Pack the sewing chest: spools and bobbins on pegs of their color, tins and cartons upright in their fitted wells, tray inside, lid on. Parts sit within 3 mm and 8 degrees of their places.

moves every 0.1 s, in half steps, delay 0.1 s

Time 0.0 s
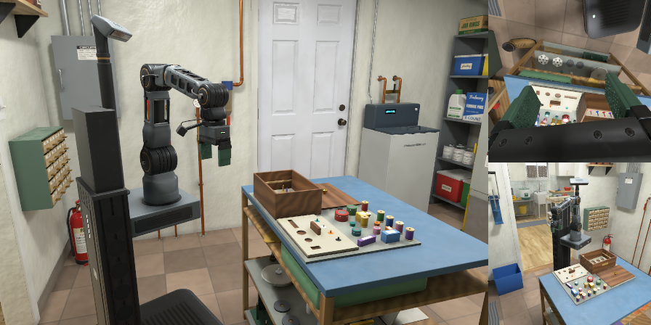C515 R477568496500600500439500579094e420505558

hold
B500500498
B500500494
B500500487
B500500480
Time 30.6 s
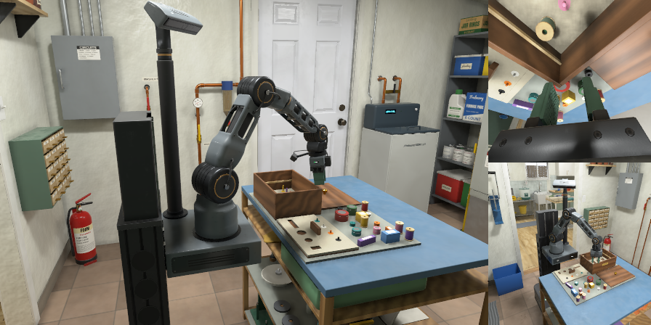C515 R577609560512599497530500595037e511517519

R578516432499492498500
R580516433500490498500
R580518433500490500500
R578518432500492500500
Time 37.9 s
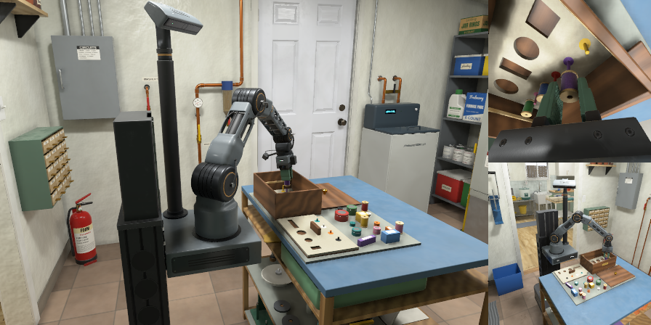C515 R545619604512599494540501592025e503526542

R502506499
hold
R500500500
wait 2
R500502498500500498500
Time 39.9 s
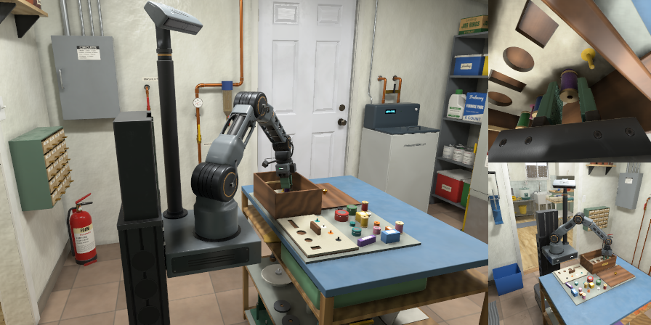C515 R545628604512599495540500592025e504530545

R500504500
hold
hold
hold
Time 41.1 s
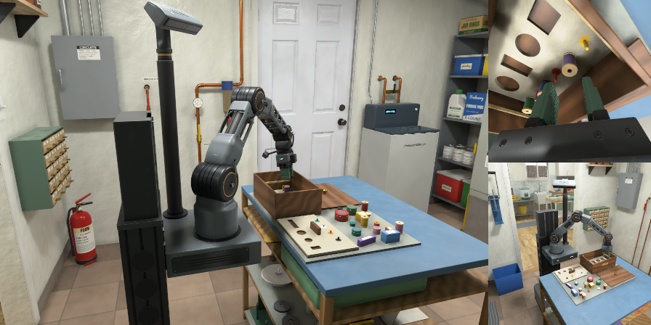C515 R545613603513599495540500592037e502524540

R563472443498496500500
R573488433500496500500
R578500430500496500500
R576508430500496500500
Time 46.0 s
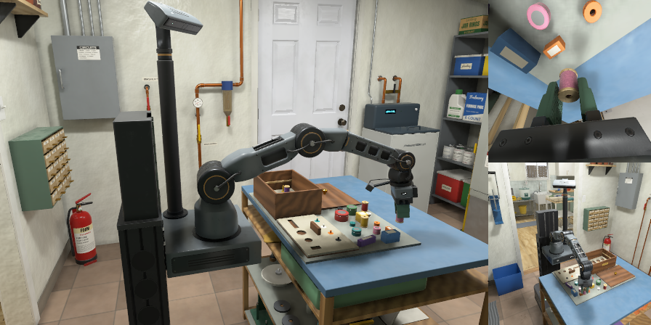C515 R635621519514599497524500597026e547553506

R437444541500526500500
R420460551500530500500
R413472553500532500500
R411482555500532502500
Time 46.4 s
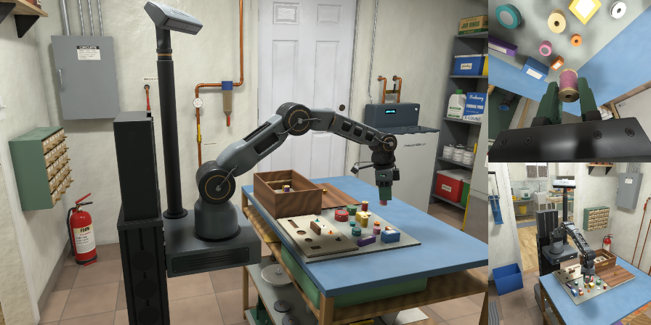C515 R621610528513599494543500590026e537537510

R410486557501532502500
R410488559501532502500
R410488557500532500500
R410488557500532500500
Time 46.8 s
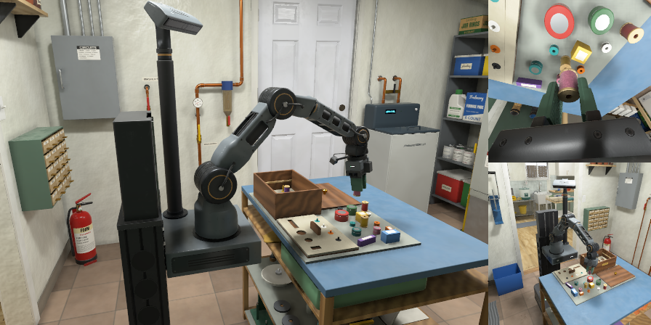C515 R599606543511599491566499575026e522523515

R410488559500534502500
R410488559500534502500
R410488557501532502500
R410490557502532500500
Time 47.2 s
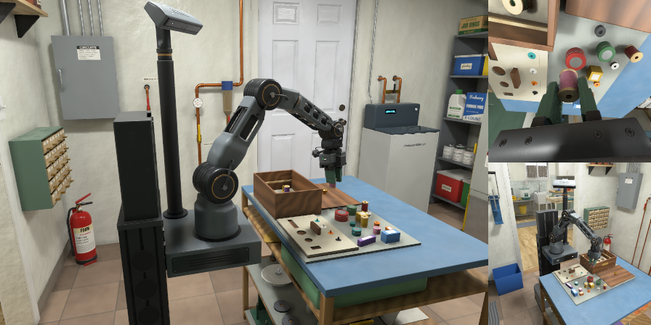C515 R579603556508599489583500556026e511517518

R410494559500532500500
R410502557500532502500
R418514552501530502500
R439534539502524500500
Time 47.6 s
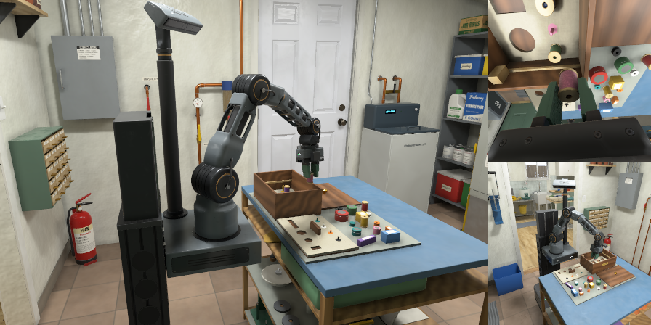C515 R561603567505599487593500537026e505515520

R463554524500514500500
R485564511500506502500
R497562503
R500546500
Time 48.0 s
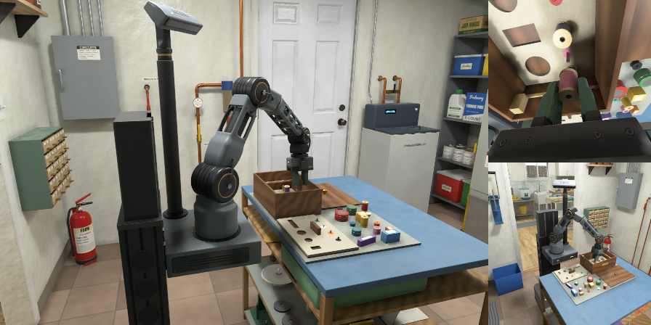C515 R554617571503599486596501528026e506518527

R500526500
R500512500
R500506500
hold
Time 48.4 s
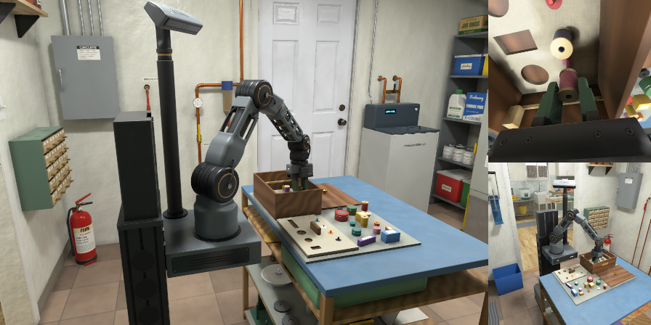C515 R554621571503599486596501528026e507519528

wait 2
R500502500
R500506500
R500512498
R500512498
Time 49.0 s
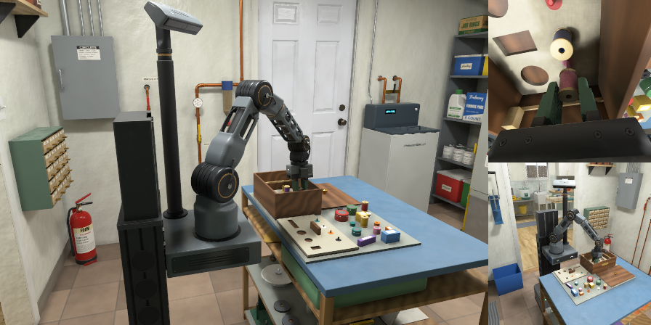C515 R554621571504599486596500529026e507520528

R500508500
hold
R500500500500500498500
hold
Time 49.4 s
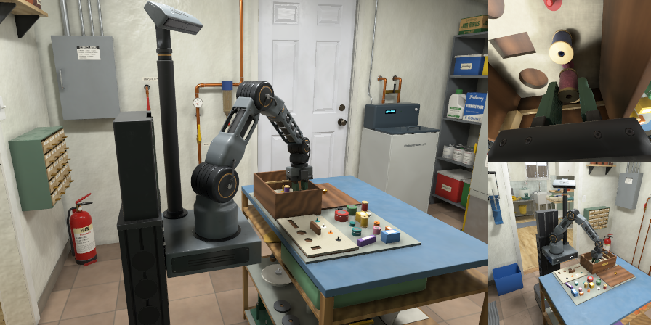C515 R554623571504599486596500529026e508520529

hold
R500510500
R500520500500500502500
R500526500
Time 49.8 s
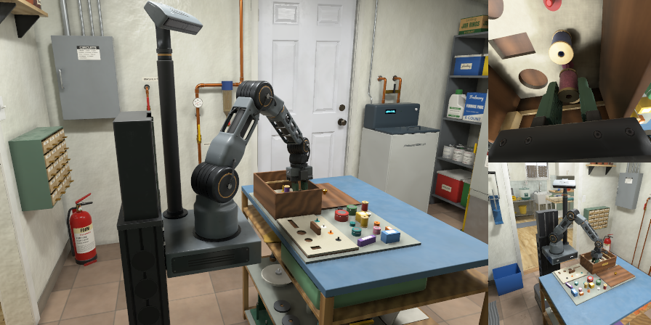C515 R554625571504599487596500529026e509521530

R500524500
R500518500
R500510500500500500511
R500504500
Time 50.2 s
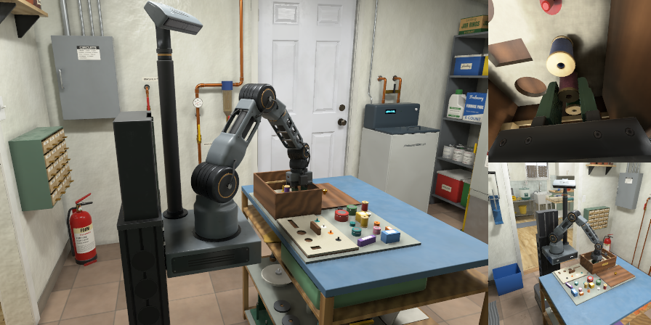C515 R554629571503599486596501528026e510523531

hold
hold
hold
hold
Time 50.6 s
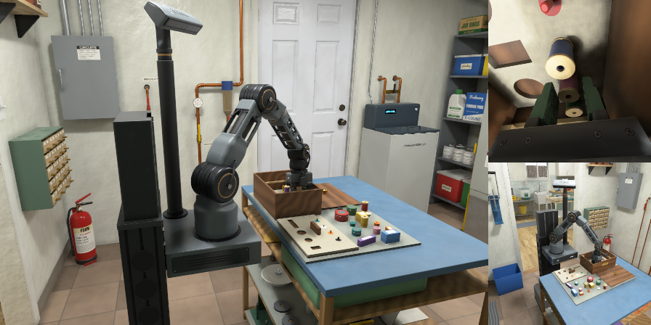C515 R554630571503599486596501528037e510523531

R500496500
R500474500
R500450498
R500428498
R504420499502502500504
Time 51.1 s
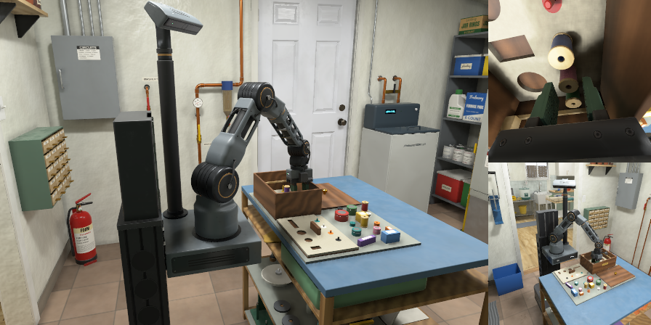C515 R554624571503599486596501529037e508520529

R523430499504504501500
R546448497506506501500
R571470496511510505500
R587486496515514506500
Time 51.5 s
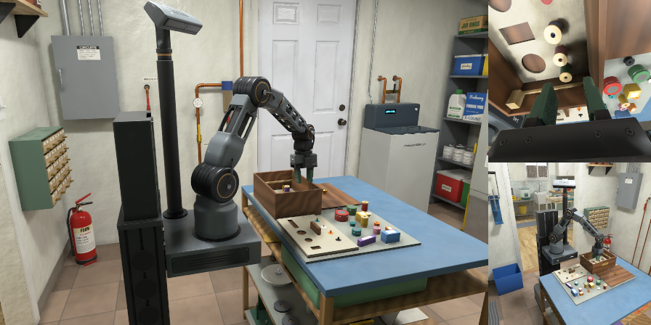C515 R562608571502600491597500525041e508518524

R596500494516514504500
R598510494516514502500
R598514494518516502500
R598516494518516500500
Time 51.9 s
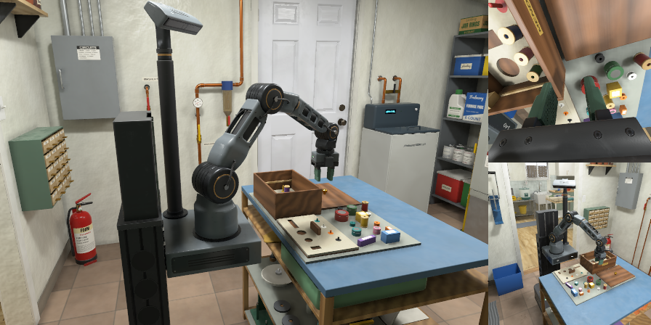C515 R583608569498600503599501514041e521526524

R598518494516514500500
R597518496516514500500
R597520496518516500500
R594526495516514500500
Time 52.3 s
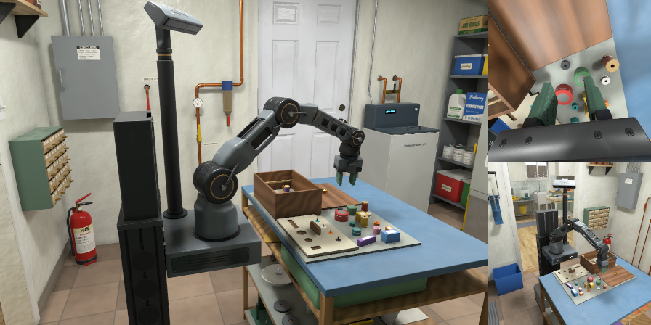C515 R602611568498599515600501504041e531535523

R579536496515512497500
R558544499511510496500
R531546499507506497500
R510548500
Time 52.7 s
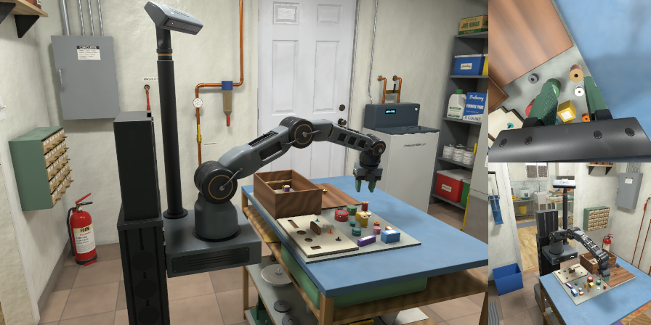C515 R619619567501597525600501495041e542551522

R502538500
R500524502
R500514502
R500506500
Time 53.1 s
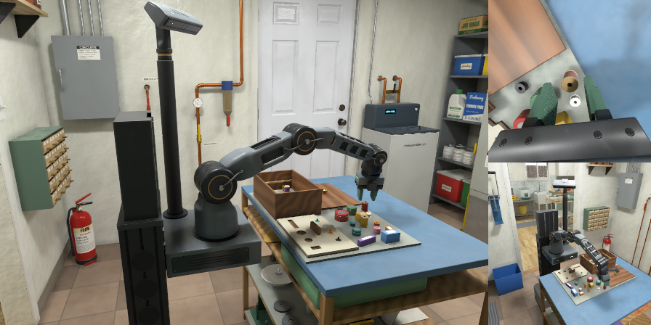C515 R620627567501596526600500494041e544556522

R500502500
hold
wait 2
R500506500
R500514498
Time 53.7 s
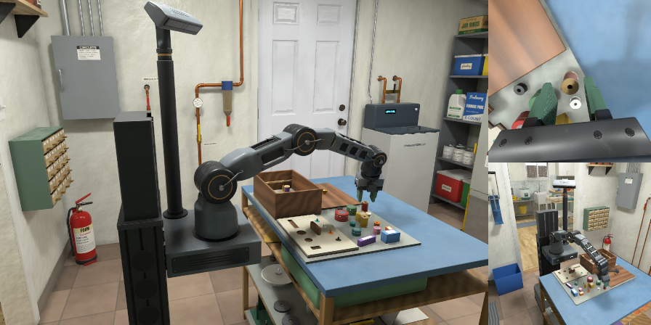C515 R620628567502596526600500494041e544556522

R499520498
R498520500
R500520500
R502518500
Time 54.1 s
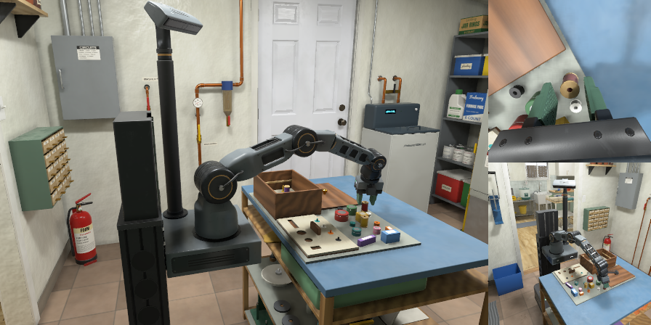C515 R620631567502596526600500494041e545557522

R500512500
R500506500
R500504500
hold
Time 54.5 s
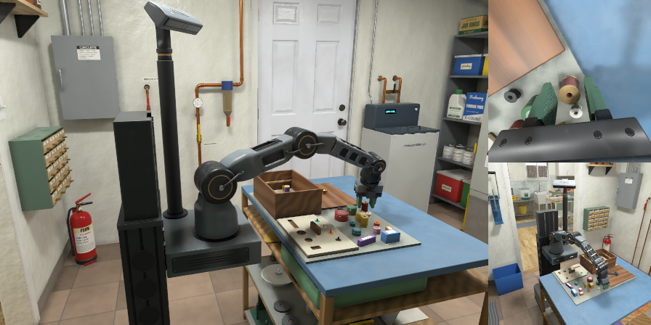C515 R620634567502596526600500494041e545559523

hold
R500500500500500502460
hold
R500500500
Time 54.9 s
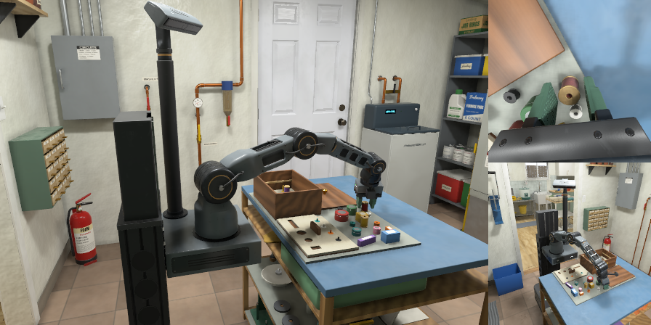C515 R620635567501597526600501494041e545560523

hold
hold
hold
R500496500
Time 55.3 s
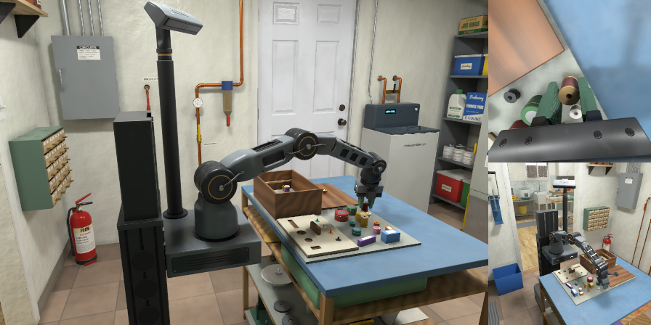C515 R620635567501597526600501494026e545560523

R500474500
R500448500
R496428501
R489422504
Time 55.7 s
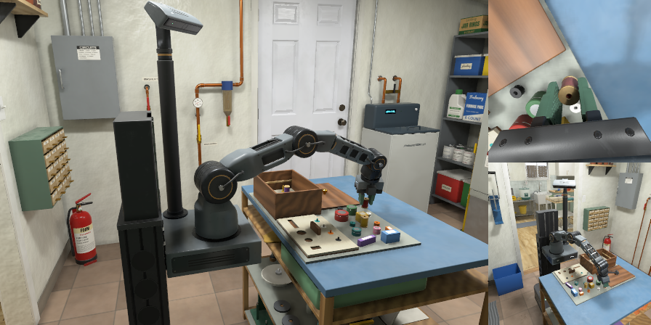C515 R620627567501596526600501494026e544554522

R464428512500494500500
R440442521500490500500
R421456529500488500500
R413468531500488500500
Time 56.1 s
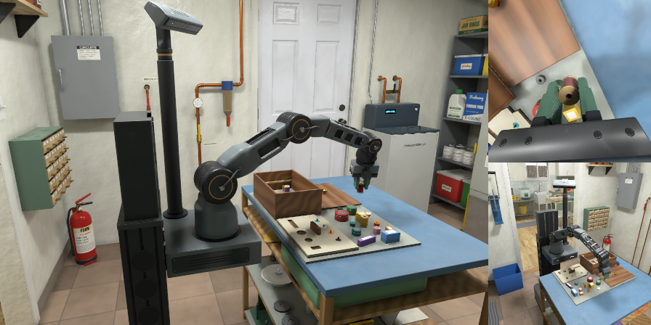C515 R613613570500596526600500498026e538543522

R406476533500488502500
R406480533500486502500
R406484533500486500500
R406486533500488500500
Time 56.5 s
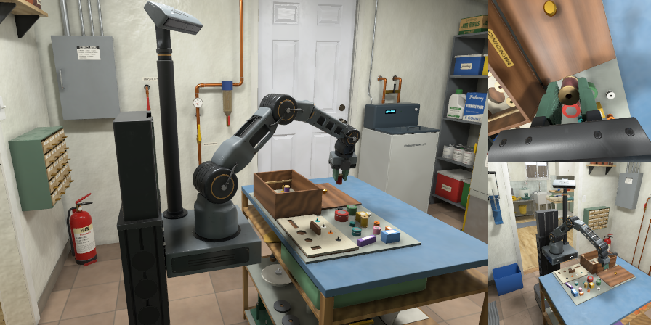C515 R593608577498596526600500507026e525529523

R406484533500488502500
R406486533500486502500
R406488533500486502500
R406492533502488500500
